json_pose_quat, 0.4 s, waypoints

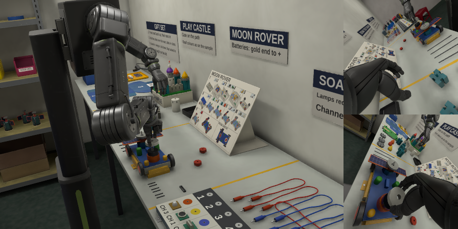R 192 -70 929, 0 0 -100, 50 87 0, 45, tips 13 10 105, 20 68 105, 5 68 105, -9 35 47, -18 35 42. L 388 358 981, 0 0 -100, -17 98 0, 42, tips 12 -12 105, 20 -66 105, 5 -66 105, -9 -34 55, -18 -33 50. Base. Camera -120 -1171 1451, 32 88 -35, 92 -38 -9
{"right": {"position": [0.192, -0.070, 0.929], "rotation": [0.000, 0.258, 0.966, 0.001], "gripper": 0.045, "thumb": [0.013, 0.010, 0.105], "index": [0.020, 0.068, 0.105], "middle": [0.005, 0.068, 0.105], "ring": [-0.009, 0.035, 0.047], "little": [-0.018, 0.035, 0.042]}, "left": {"position": [0.388, 0.358, 0.981], "rotation": [0.001, 0.087, -0.996, 0.001], "gripper": 0.042, "thumb": [0.012, -0.012, 0.105], "index": [0.020, -0.066, 0.105], "middle": [0.005, -0.066, 0.105], "ring": [-0.009, -0.034, 0.055], "little": [-0.018, -0.033, 0.050]}, "base": [0.000, 0.000, 0.000]}

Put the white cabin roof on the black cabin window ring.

{"right": {"position": [0.192, -0.070, 0.903], "gripper": 0.030, "thumb": [0.014, 0.025, 0.103], "index": [0.019, 0.059, 0.104], "middle": [0.005, 0.060, 0.103]}, "left": {"index": [0.020, -0.066, 0.106], "ring": [-0.009, -0.034, 0.056]}}
